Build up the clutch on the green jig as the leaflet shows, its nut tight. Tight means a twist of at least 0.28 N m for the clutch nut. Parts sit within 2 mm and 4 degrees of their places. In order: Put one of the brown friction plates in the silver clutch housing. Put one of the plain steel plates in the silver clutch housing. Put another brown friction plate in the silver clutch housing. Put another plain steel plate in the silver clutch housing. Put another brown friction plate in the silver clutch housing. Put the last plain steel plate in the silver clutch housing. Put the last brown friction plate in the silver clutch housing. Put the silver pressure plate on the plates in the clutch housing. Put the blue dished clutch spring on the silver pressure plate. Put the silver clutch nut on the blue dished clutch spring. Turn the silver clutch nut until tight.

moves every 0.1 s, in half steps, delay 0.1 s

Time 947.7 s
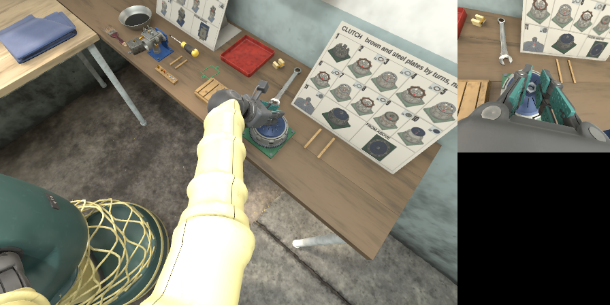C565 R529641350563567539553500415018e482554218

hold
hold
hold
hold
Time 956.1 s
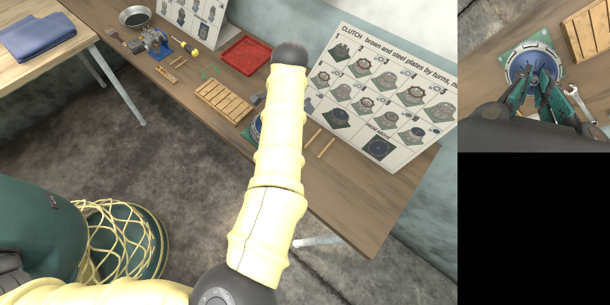C565 R529647350500600501508499600015e497583233

R498498499499602502500
R498498499497602501500
R499498497497602501500
R499498497500602500500
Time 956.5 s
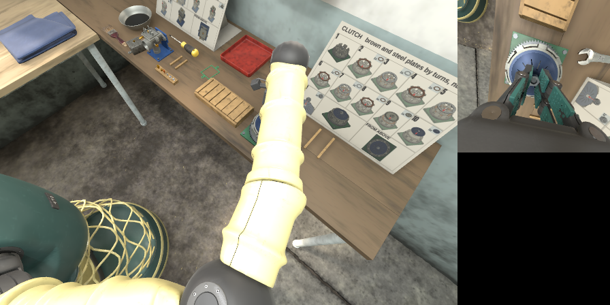C565 R529647350500600500575500566015e495579235

R499498497500606500500
R498498499497606501500
R498498499497606501500
R498498499499606502500e482466511
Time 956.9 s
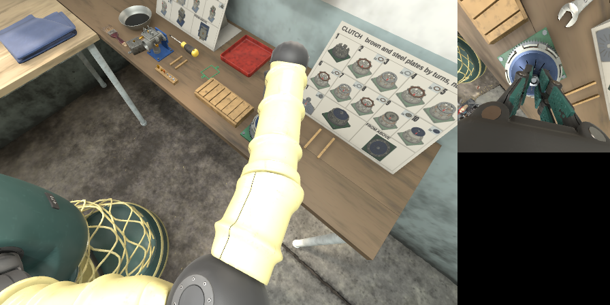C565 R529647350500600500600500492015e492573236

R499498497500606500500
R499498497498606499500
R499498497497608501500
R499498497497608501500
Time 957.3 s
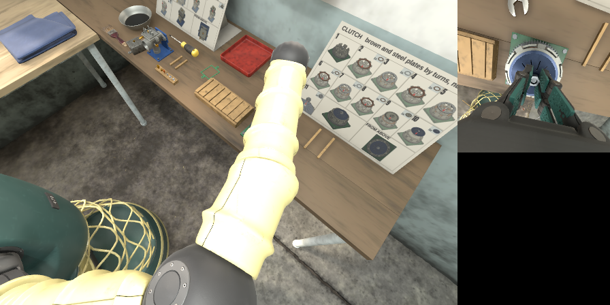C565 R529647350500600501563501422015e488566238

R499498497498606499500
R499498497498606499500
R499498497497606501500
R499498497497608501500
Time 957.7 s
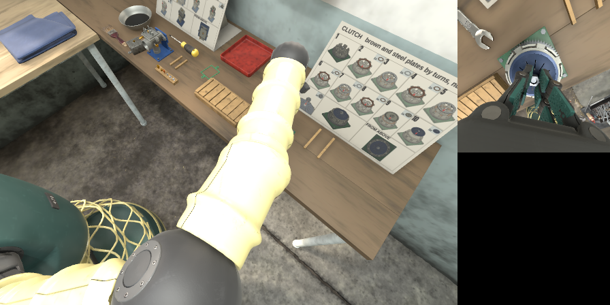C565 R529647350500600501487501401015e484560242

R499498497497606501500
R499498497498606499500
R499498497498606499500e463460536
R501498498497592501500
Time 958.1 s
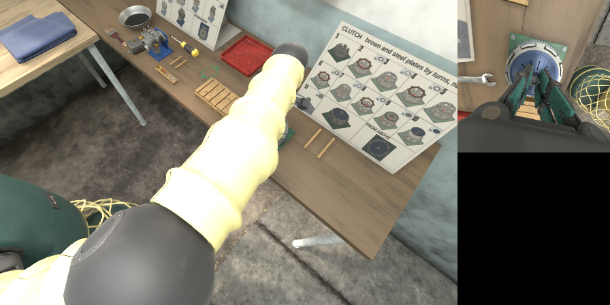C565 R529647350500600501419501441015e478553246

R501498498497570501514
R501498498497544501513
hold
hold
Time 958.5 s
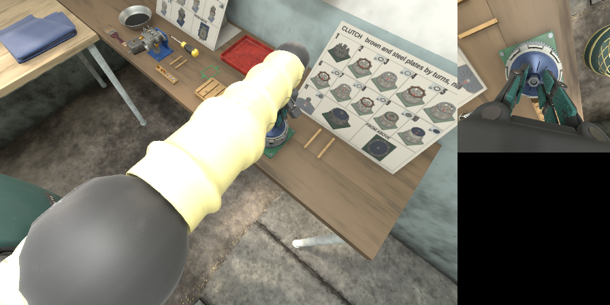C565 R529647349500600500402500482028e473547252

hold
R498500499500486500500
R498500499501466498500
R500500500501438498500
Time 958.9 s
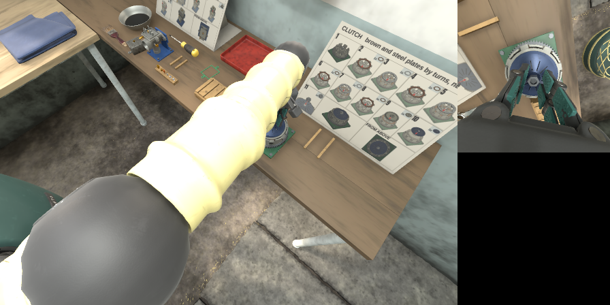C565 R529647349500600500403500475028e473548252

R499500502500412500500
R500500500500398500500
R498500499500394500500
R498498499500392500500
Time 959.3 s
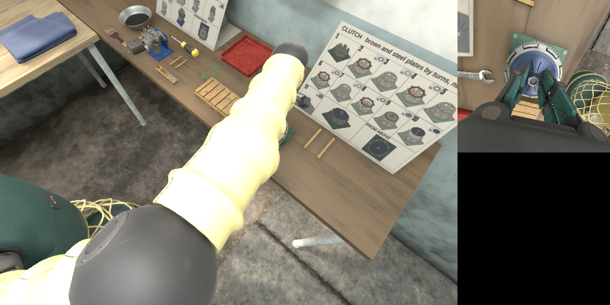C565 R529647349500600500440500420028e479553246

R500498500500394500500
R499500502500396500500e523530482
R497500501500394500500
R497500501502394501500
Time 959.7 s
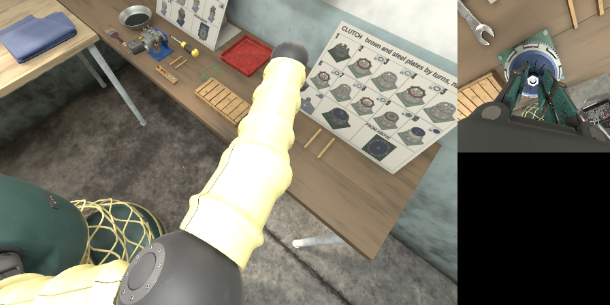C565 R529647349500600500516500401028e485561241

R500500500502394501500
R500502500500394500500
R499500502500394500500
R497500501500394500500
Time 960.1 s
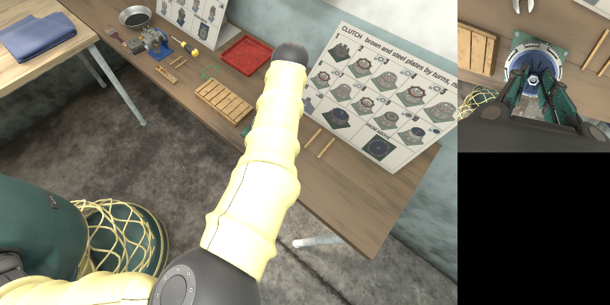C565 R529647349500600500583500444028e489568238

R498500499500394500500
R500500500500394500500
R500498500500394500500
R498500499500394500500
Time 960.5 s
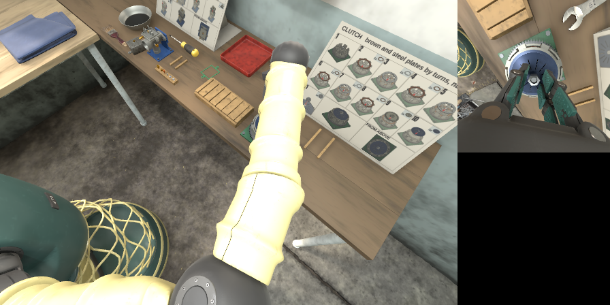C565 R529647349500600500598500521028e493574236

R497500501500394500500
R499500502500396500500
R500498500502398501500
R498500499502398501500
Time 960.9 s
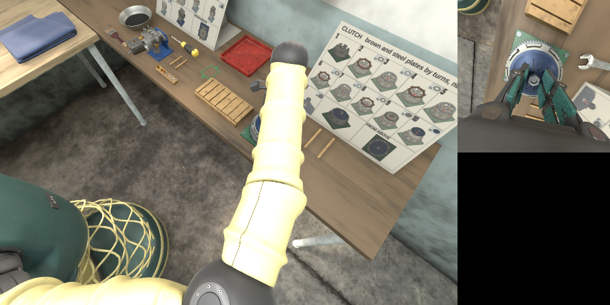C565 R529647349500600500553500585028e495580234

R500500500500398500500
R499500502500400500500
R497500501501400498500
R498500499501406498500
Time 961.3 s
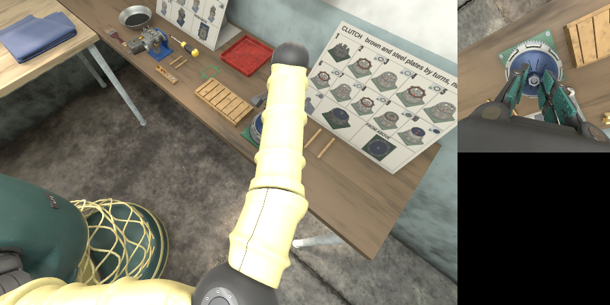C565 R529647349500600500480500598028e497584233

R498500499500426500500
R499500502500450500500
R499498502500476500500
hold
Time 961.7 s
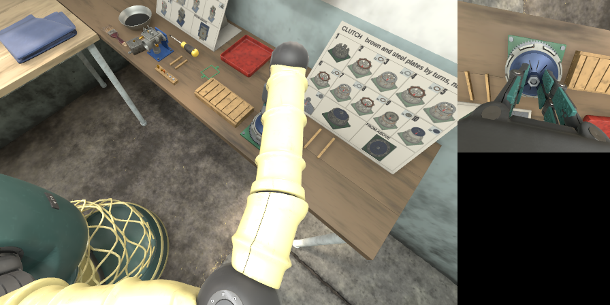C565 R529647349500600500436500576028e498587233

hold
R500500500500502500472
hold
hold
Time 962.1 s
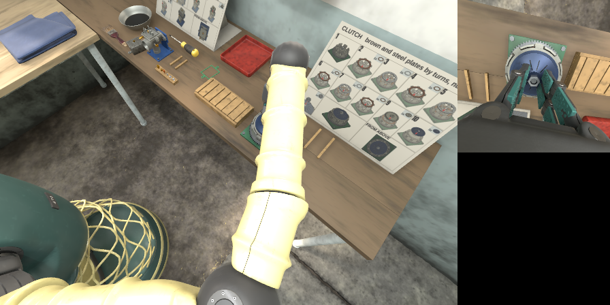C565 R529647349500600500435500576019e498587233

R498498499
hold
hold
R498498499500522500500
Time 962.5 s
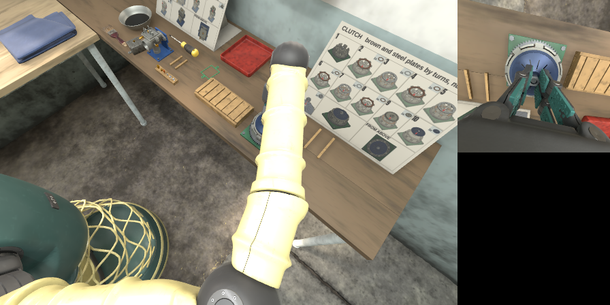C565 R529647350500600500435500576015e498587233

R498498499500546500500
R498498499500572500500
R498498499500592500500
R498498499500600500500
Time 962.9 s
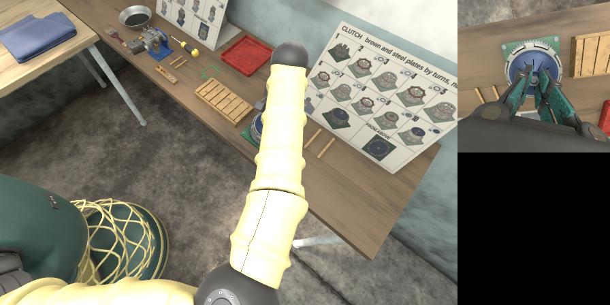C565 R529647350500600501472499596015e498586233

R498498499499602502500
R498498499499602502500
R498498499498602499500
R498498499498602499500
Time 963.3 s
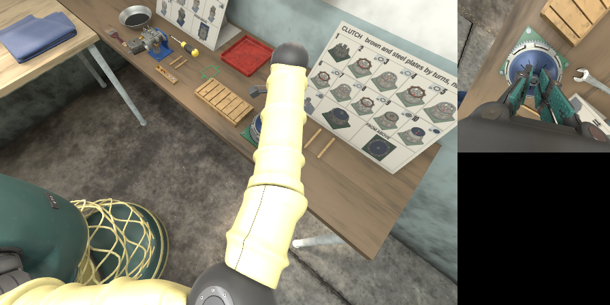C565 R529647350500600501546499589015e496582234

R498498499499606502500
R498498499499606502500
R499498497497606501500e484468510
R498498499497606501500
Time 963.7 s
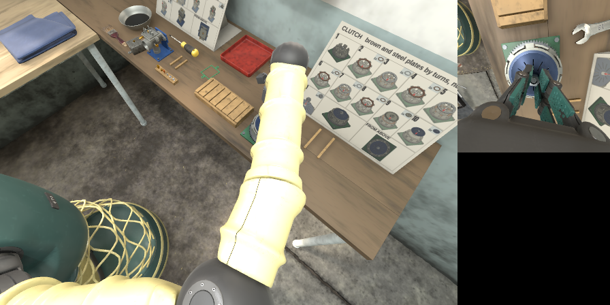C565 R529647350500600501596500529015e494577235

R498498499498606499500
R498498499500606500500
R499498497499606502500
R499498497497606501500
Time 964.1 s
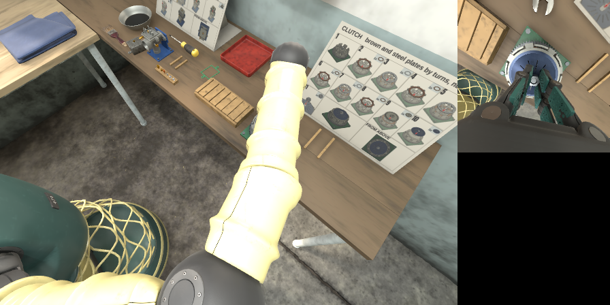C565 R529647350500600501587500451015e491570237

R498498499498608499500
R498498499498606499500
R498498499497606501500
R499498497497606501500
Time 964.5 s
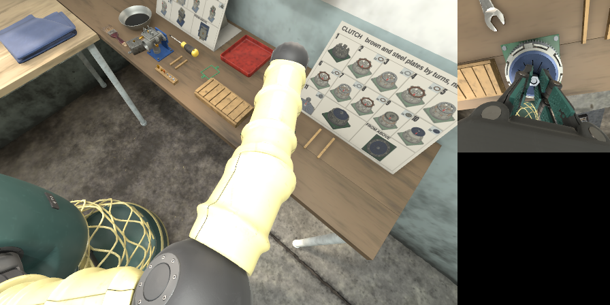C565 R529647350500600501525501403015e487564240

R499498497498606499500
R499498497498606499500e468460525
R499498497497606501500
R499498497497608501500
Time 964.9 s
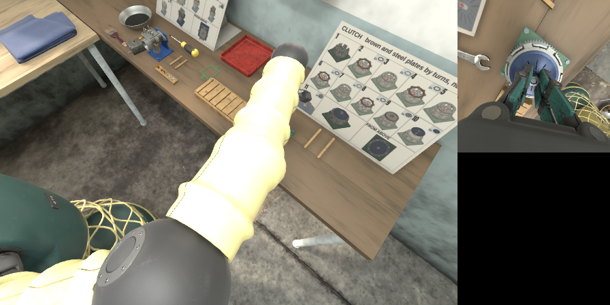C565 R529648350500600501447501415015e482557244

R499498497497606501500
R501498498498590499500
R501498498498566499514
R501498498497538501513
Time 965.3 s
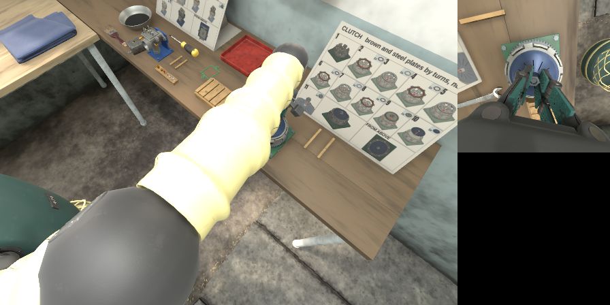C565 R529648350500600501404500471015e475550249

R501498498498516499500
hold
R497498501500498500500
R497500501500484500500
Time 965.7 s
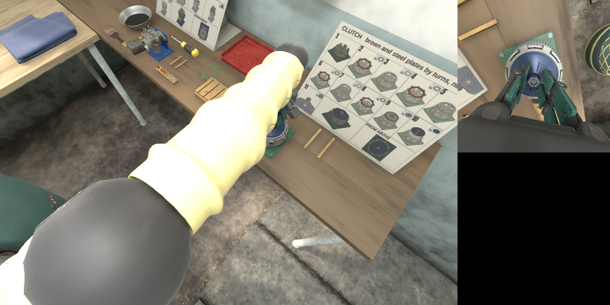C565 R529647349500600500402500483028e473548251

R500500500500462500500
R500500500500434500500
R500500500500410500500
R498500499500398500500
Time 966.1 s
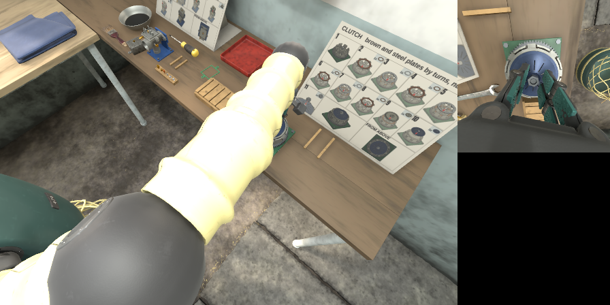C565 R529647349500600500415500448028e476551248

R498500499500394500500
R499500502500394500500e524530478
R499500502500394500500
R499500502500394500500
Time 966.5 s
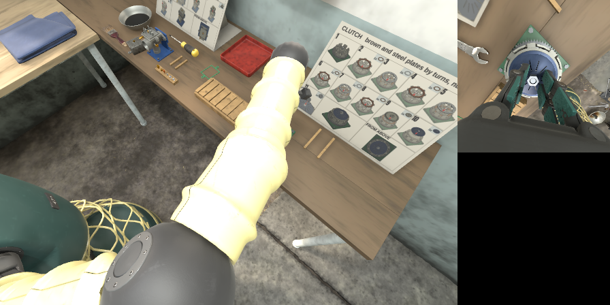C565 R529647350500600500478500402028e483558243

R498500499502394501500
R498500499502394501500
R498500499500394500500
R500500500500394500500
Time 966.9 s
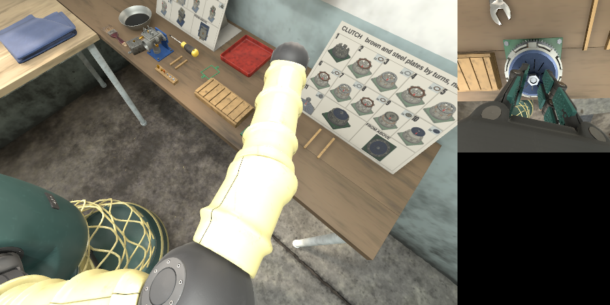C565 R529647349500600500556500417028e488565239

R499500502500394500500
R500500500500394500500
R497500501502394501500
R497498501502394501500
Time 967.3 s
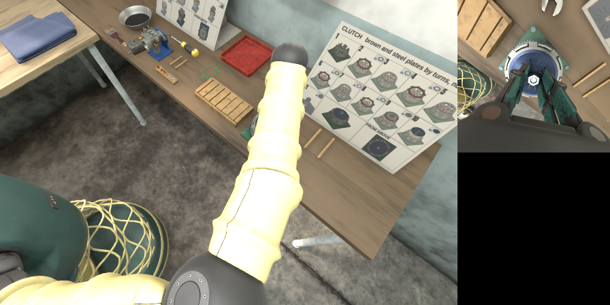C565 R529647349500600500598500483028e492572237

R500500500501394498500
R500500500501394498500
R497500501500394500500
R499500502500396500500
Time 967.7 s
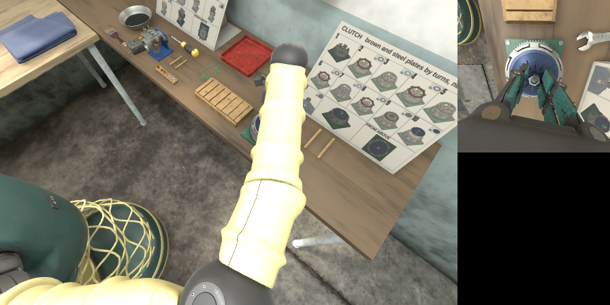C565 R529648349500600500581500559028e495578234

R500500500500398500500
R500500500500398500500
R497498501500398500500
R497500501500400500500
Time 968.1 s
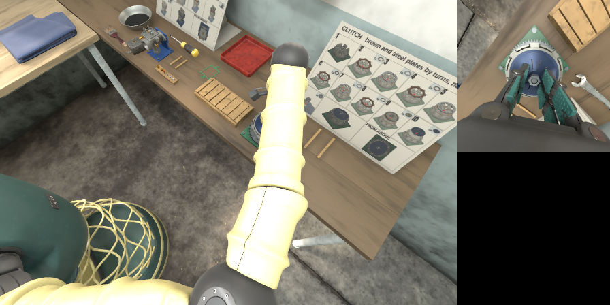C565 R529647349500600500515500599028e497583234

R497500501500400500500
R500500500500408500500
R500500500500428500500
R500498500501452498500
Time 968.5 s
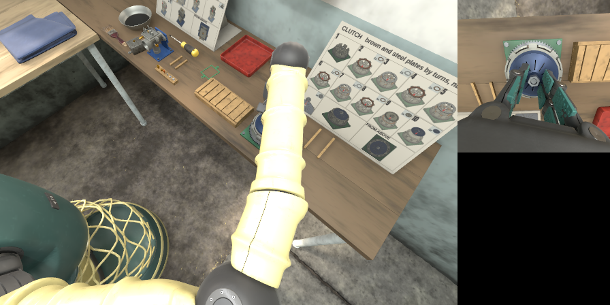C565 R529648349500600500447500585028e498587233

hold
R498498499500496500500
hold
R499500502500500500472
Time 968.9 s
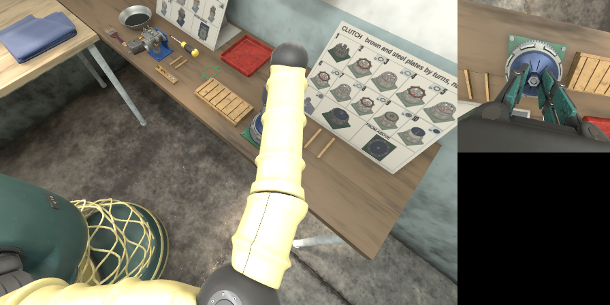C565 R529647349500600500435500576028e498588233

hold
hold
R498500499
hold
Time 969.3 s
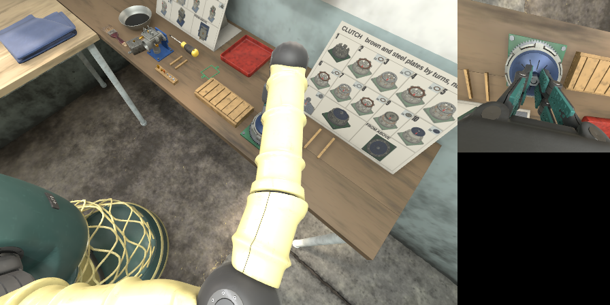C565 R529647350500600500435500576015e498588233

hold
R498500499500522500500
R498500499500548500500
R498500499500572500500
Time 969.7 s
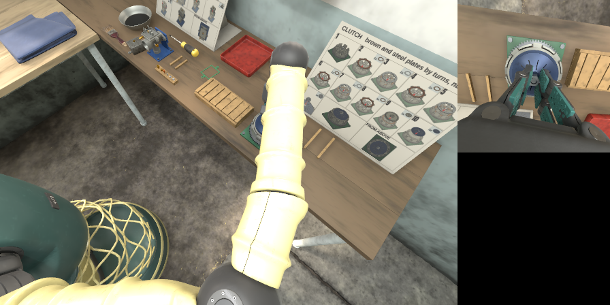C565 R529647350500600500444500583015e498587233

R498500499499592502500
R498500499499600502500
R498500499500602500500
R498500499498602499500
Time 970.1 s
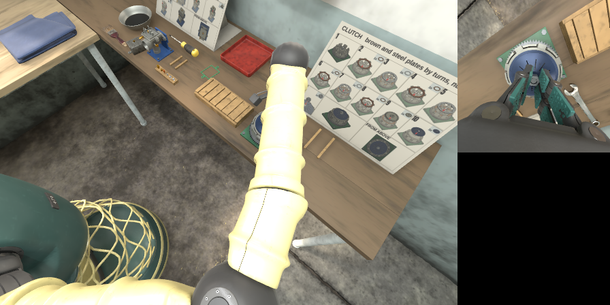C565 R529647350500600501509499600015e497584233

R498500499497602501500
R498500499499604502500
R498500499500606500500
R498500499498608499500
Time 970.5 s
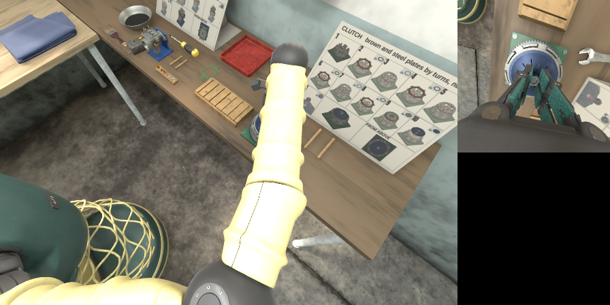C565 R529648350500600501576500565015e495580234

R498500499499608502500
R498500499499606502500e484468510
R498500499497606501500
R498500499497606501500
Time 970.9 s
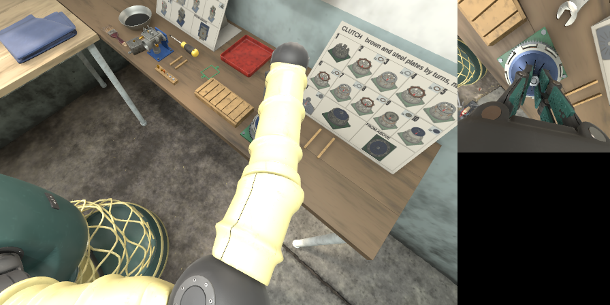C565 R529648350500600501599500489015e493574236

R498500499498606499500
R498500499498606499500
R499500497500608500500
R499500497500608500500
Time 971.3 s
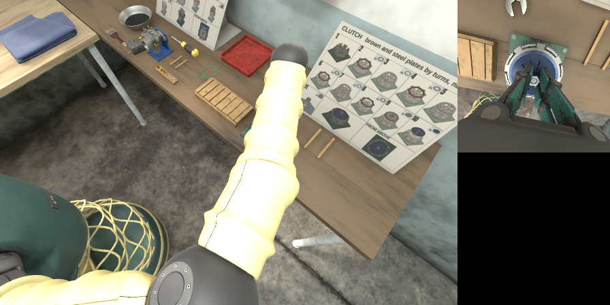C565 R529648350500600501561501421015e489567238

R499500497497606501500
R498500499497606501500
R498500499497606501500
R500500500497606501500
